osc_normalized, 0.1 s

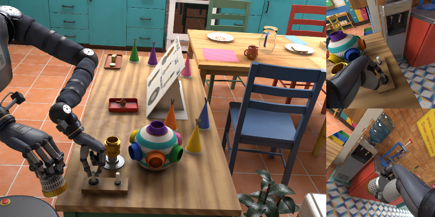R 462 -429 1073, 34 -18 -92, 91 -19 37, 41, tips 14 20 124, 21 76 125, 4 76 125, -12 71 122, -28 73 110. L 499 -181 862, 8 -41 -91, -98 -20 0, 0, tips 15 -36 124, 16 -58 125, 6 -44 72, -10 -40 64, -21 -39 58. Base. Camera 742 -1024 1615, -3 87 -50, 99 8 7

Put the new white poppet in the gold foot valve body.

[0.000, 0.000, 0.000, 0.000, 0.000, 0.000, 0.45, 0.000, 0.000, 0.000, 0.000, 0.000, 0.000, 0.000, 0.000, 0.000, 0.000, 0.000, 0.000, 0.000, 0.000, 0.000, -0.002, -0.002, 0.033, 0.000, 0.000, 0.000, 1.00, 0.000, 0.000, 0.000, 0.000, 0.000, 0.000, 0.000, 0.000, -0.007, 0.000, 0.000, -0.008, 0.001, 0.000, -0.006, 0.000, 0.000, 0.000]
